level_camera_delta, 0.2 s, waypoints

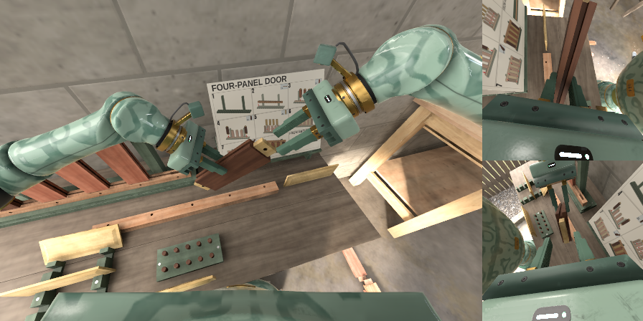R 85 241 247, -70 71 -1, 0 0 100, 43. L -49 335 252, 71 71 1, 0 1 -100, 24. Base. Head 0 51. Camera 600, 0 78 62, 100 0 0

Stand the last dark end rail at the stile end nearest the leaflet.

R500500500 L500500500500500500476 B500502502 E499499
